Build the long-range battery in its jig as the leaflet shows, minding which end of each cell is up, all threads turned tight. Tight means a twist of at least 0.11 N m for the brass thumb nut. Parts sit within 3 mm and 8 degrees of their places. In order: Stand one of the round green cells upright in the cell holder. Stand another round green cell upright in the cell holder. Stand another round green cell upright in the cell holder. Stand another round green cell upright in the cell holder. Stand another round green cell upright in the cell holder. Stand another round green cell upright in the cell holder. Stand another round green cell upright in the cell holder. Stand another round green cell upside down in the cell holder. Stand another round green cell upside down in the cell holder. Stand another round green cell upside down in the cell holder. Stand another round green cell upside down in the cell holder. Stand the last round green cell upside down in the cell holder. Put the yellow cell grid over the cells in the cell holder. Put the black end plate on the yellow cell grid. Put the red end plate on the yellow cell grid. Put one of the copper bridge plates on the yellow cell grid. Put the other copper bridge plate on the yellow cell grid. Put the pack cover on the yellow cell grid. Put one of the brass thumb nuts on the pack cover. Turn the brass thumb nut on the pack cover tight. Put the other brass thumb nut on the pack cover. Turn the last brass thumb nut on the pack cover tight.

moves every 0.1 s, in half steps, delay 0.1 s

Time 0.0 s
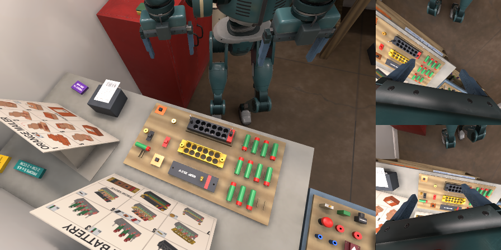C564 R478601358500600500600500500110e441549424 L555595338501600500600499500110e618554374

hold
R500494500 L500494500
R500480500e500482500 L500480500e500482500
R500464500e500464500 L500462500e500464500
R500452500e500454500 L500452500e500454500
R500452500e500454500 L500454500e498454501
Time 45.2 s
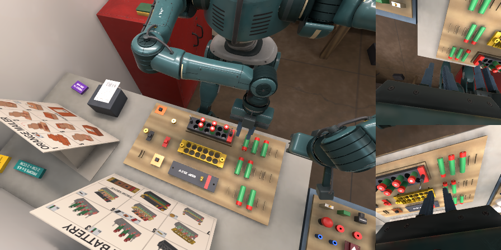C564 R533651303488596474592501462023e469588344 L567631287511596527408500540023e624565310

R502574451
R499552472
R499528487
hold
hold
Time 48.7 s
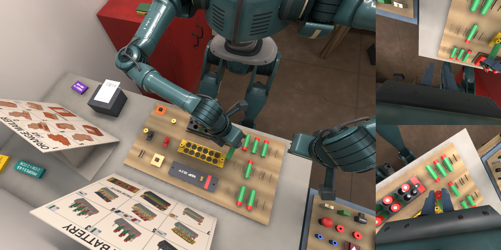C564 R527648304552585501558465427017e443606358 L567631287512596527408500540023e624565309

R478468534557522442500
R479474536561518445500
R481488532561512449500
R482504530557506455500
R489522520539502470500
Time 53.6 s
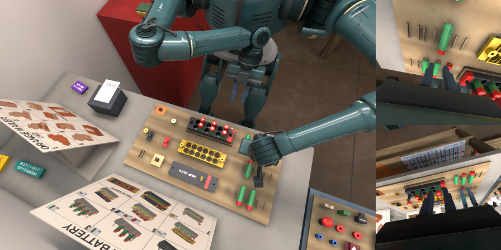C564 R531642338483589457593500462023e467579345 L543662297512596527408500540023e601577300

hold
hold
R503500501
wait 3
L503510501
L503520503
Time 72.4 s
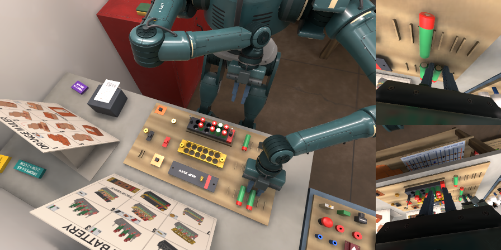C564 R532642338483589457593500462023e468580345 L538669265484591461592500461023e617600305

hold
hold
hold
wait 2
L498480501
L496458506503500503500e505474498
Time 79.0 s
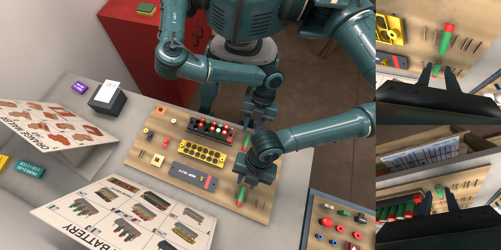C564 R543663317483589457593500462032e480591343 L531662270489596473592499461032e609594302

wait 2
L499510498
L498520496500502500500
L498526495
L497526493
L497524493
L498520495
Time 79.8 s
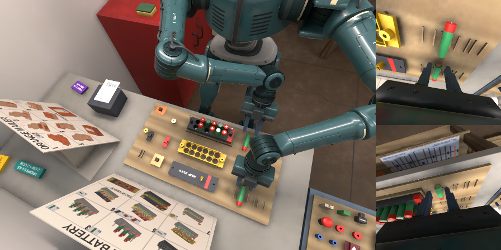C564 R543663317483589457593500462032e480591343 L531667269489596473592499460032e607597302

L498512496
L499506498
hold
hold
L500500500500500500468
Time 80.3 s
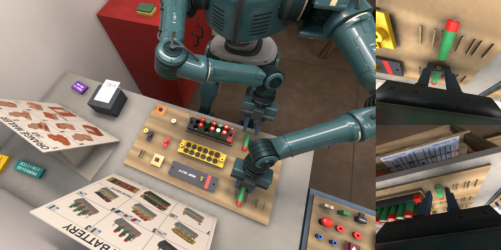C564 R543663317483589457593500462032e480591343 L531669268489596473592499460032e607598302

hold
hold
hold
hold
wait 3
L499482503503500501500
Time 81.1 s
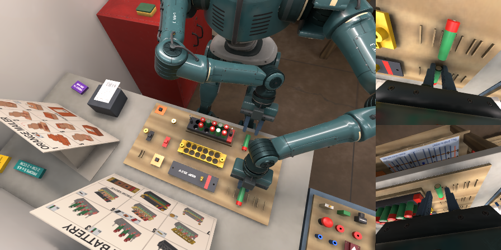C564 R543663317483589457593500462032e480591343 L531669268489596473592499460017e607598302

L496460506506498504500
L487436521516490511500
L478422538530482518500e515470500
L467414558548474525500
L460410572560468528500
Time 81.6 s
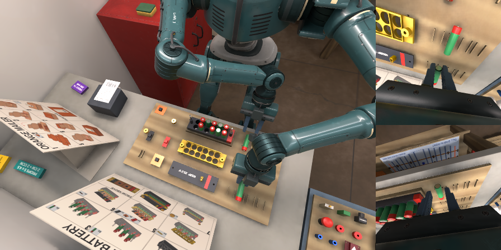C564 R543663317483589457593500462032e480591343 L527656274482597487594514470017e609592302

L455414581569466527500
L453420586573466522500
L451430587578468518500
L451438587580470513500
L451452587584474507500
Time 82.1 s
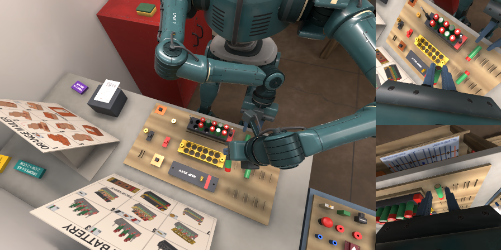C564 R543663317483589457593500462032e480591343 L516635296459583538591537517017e608595301

L451466587584478502500e475542502
L453490586582482499500e472554506
L456516583579488496500e470566511
L466552566563494494500
L477576543543498494500
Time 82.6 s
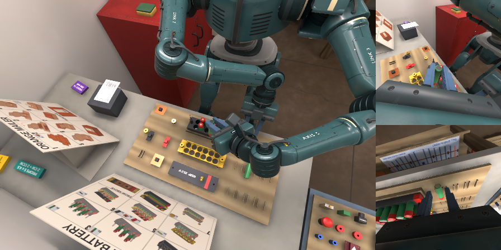C564 R543663317483589457593500462032e480591343 L503632318450540577586510551017e600610304

L488574523521498497500
L496556511506500499500
L502530504500500500500
hold
hold
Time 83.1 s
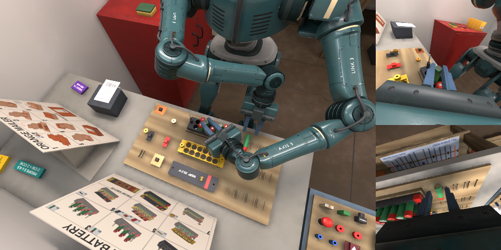C564 R543663317483589457593500462032e480591343 L501646323450529582585501552017e597618306

hold
hold
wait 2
R498508496 L499500498
R496516491501502502500 L499502498
R495522489 L499506498
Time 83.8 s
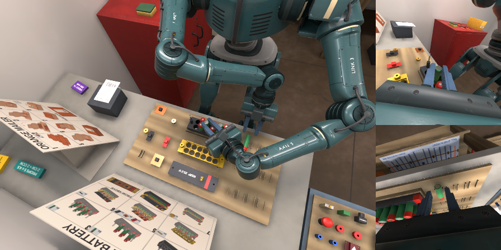C564 R543665316482589458593500462032e480592343 L501646322450529582585501552017e597618306

R495524489 L500512500
R495522489 L500514500
R496518491 L500516500
R498512495 L500516500
L500516500
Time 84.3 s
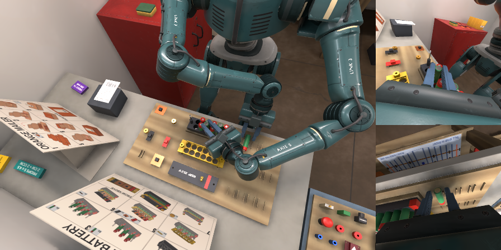C564 R542670314482589458592501462032e480594343 L501649322450529582586501552017e596619307

R499502498
hold
hold
R500500500500500500468
hold
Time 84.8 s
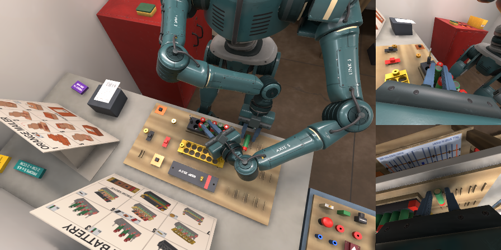C564 R542670314482589458592501462029e480595343 L501650322450529582585501552017e596620307

hold
hold
hold
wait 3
L500500500502500499510
L500500500502500499506
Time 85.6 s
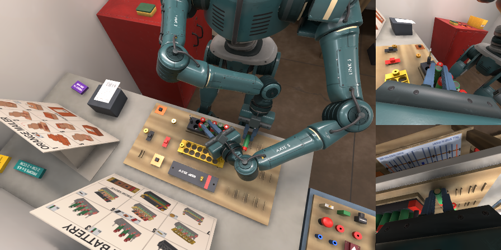C564 R542670314482589458592501462017e480595343 L501650322450529582585500552020e596620307

hold
hold
L501494497500498496500
L503480492500498489500
L513470479502494471500
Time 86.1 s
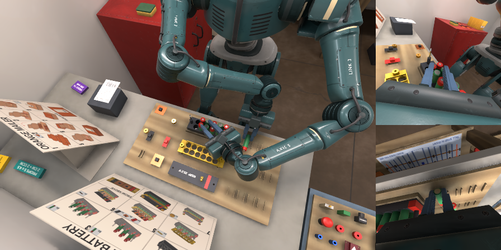C564 R542670314482589458592501462017e480595343 L502649322451531581585497553023e596618307

L523474463505488447500
L530482449507480431509
L535492445505476423500e494428476
L536498443502472420500
L536502443500466421500
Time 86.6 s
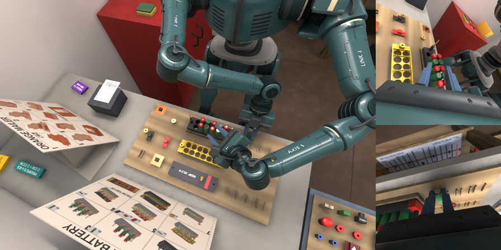C564 R542670314482589458592501462017e480595343 L509645309462554575557450565032e596602301

R500490500 L534508443498462422500
R500472500 L536510443495458425500
R495446502499502494500 L537512444492454427500
R487420506499508483500 L537514444489452431500
R473404512501516467500 L535518445485448432500
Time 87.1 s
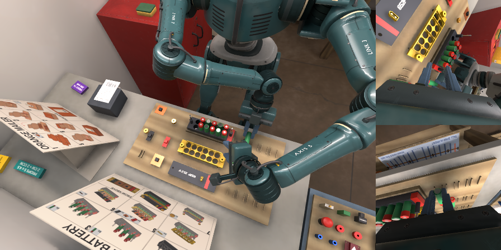C564 R541659314486590458591495460017e475589343 L519647294481578560487437577032e592589299

R455398518504524450500e371480531 L535520445482446436500e476458500
R442402523507530438500e346500553 L537522444480442439500
R437414526513534431500 L537526444475440443500
R434430525521536429500 L536532449473440449500
R434442525528536429500 L534534454473442453500
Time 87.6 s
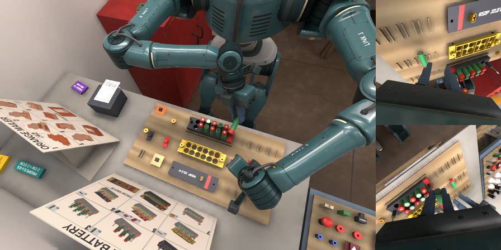C564 R526636320526590466563457435017e438590358 L529654280501592538424476560032e587581299

R433456525533534431500 L530538465477452462500
R433466525536532434500 L522536480483470477500
R434478525542530436500 L512528493491484489500
R434490525547526438500 L506514499
R434510525552522440500
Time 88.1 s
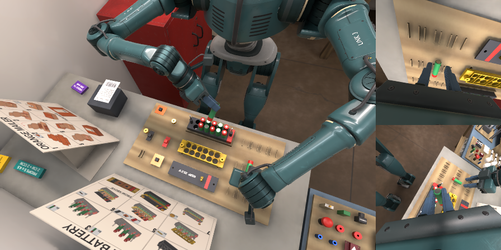C564 R508628327568571482514463408017e416602388 L534662275511595528408500539032e584581300

R436534524556518443500
R447560519547512453500
R462582513534508468500
R477582508521504482500
R491566504510500493500
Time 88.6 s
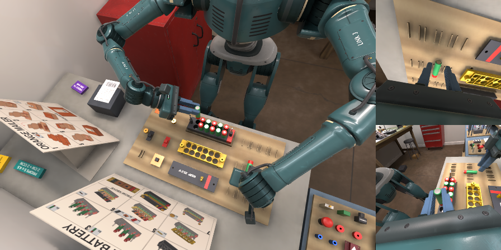C564 R496643331589546496496498400017e415615402 L534662275511595528408499539032e585581300

R498540501504500498500
R500518500
hold
hold
hold
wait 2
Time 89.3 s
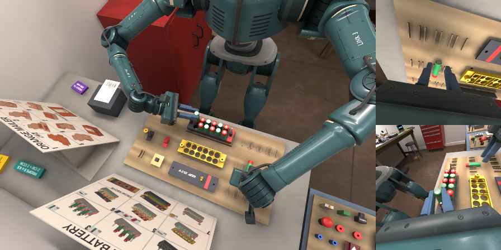C564 R496649331589545496496500400017e416617402 L534662275511595528408499539032e585581300

hold
R500502500 L499510503497500499500
R500504500501500502500 L500520504
R500506500 L503526507
R500508500 L503528507
R500514500 L503526507
R500516500e504500498 L502520505
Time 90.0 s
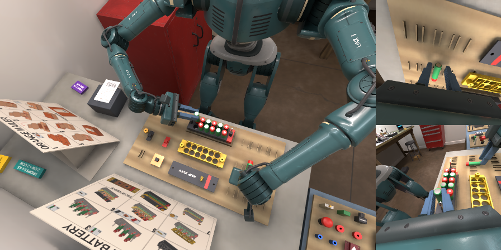C564 R496650331589546497496500400017e416618402 L534667277512596527408500539032e585584299

R500516500e503498497 L502512504
R500514500 L501506502
R500510500
hold
hold
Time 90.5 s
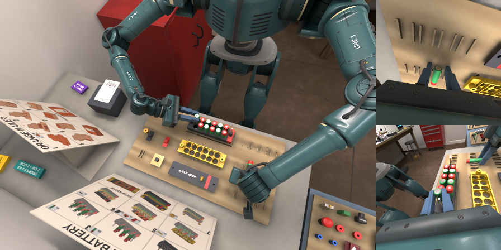C564 R496654331589546497496500400017e417618402 L534670277512596527408500539032e585584299

L499500498500500500468
hold
hold
hold
hold
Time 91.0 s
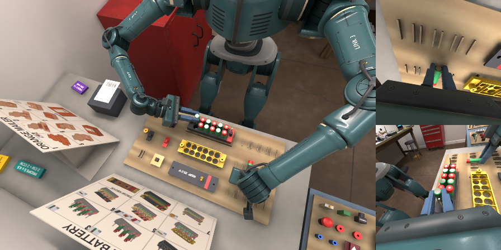C564 R496654331589546497496500400017e417618402 L534670277512596527408500539017e584584299

hold
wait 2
R500506500 L499480503501502502500
R500512500 L496460506503506503500
R500512500 L484440518510520513500
R500508500500500500510 L471430533520536526500
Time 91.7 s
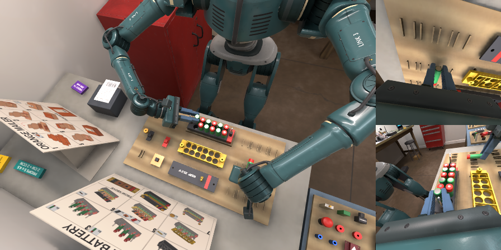C564 R496655331589546497496500400017e417619402 L533662279510595529411495545017e586581299

R500504500500500500506 L460424544526550539500
R498498501 L454426553529558546500
R498482501 L449432558527560551500e513502501
R495464498501500502500 L449436558525558557500e511508500
R482444495503502512500 L451442557520556561500
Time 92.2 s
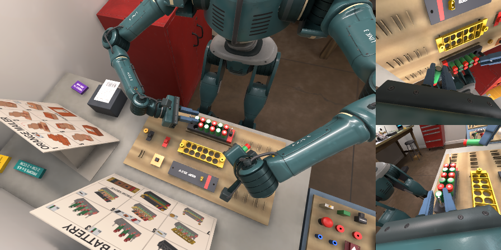C564 R495652331589546497496501400023e416617402 L521644292490586550455451575017e591580299

R462432488508504527505 L452448559518554564500
R433440482514510546500 L451452557515552568500
R406460476519514562500 L449458558511548569500
R392478473520518570500 L448464556508544573500
R385492472520520574500 L451468557505542575500
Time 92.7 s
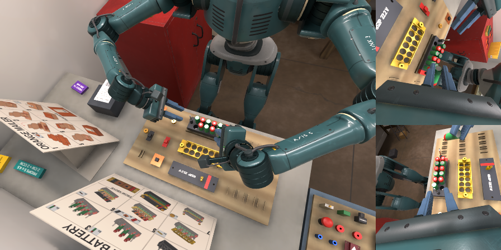C564 R476640326560580497484508402028e412600397 L508631308470566569528437573017e593589299

R382502476517522573500 L451478557504538577500
R382508480513520569500 L449488558500534579500e497556508
R394510488508518558500 L449504558498528580500
R408510495505514546500 L453522556495524579500
R431510502504508529500 L463554545494516566500
